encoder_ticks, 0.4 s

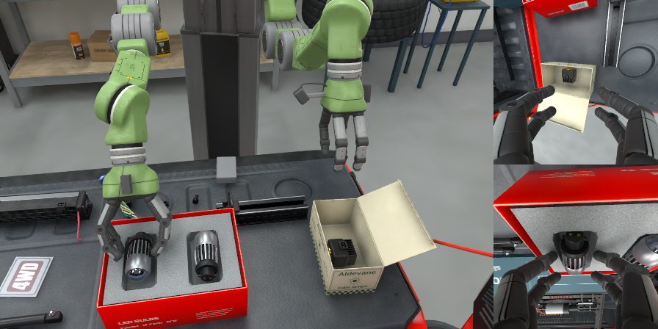R joints -15 71 9 18 160 71 70, 846 4 113, 58 15 -80, -25 97 0, 53, tips 19 -34 146, 18 34 146, -18 32 146, -18 -32 146. L joints 15 32 61 38 122 145 119, 657 357 203, 33 9 -94, -92 -19 -34, 63, tips 18 40 147, 18 -40 147, -18 -39 147, -18 39 147. Torso joints 645. Camera 1256 239 686, -75 -8 -65, -11 99 1
1880,2852,2155,2249,3872,2861,2847,53,19,-34,146,18,34,146,-18,32,146,-18,-32,146,2224,2414,2747,2482,3441,3696,3401,63,18,40,147,18,-40,147,-18,-39,147,-18,39,147,645

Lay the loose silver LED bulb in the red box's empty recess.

1881,2845,2178,2251,3865,2882,2839,49,19,-31,147,18,32,147,-18,32,146,-18,-32,146,2224,2414,2748,2482,3441,3697,3401,63,18,39,147,18,-40,147,-18,-39,147,-18,39,147,645
